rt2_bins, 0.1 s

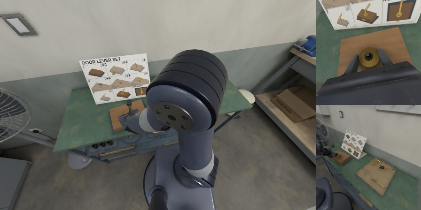R 330 359 875, 61 39 -69, 54 -84 0, 58. Camera 12 159 1442, 57 3 -82, 6 -100 0

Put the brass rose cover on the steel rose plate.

0 128 128 126 128 128 128 143
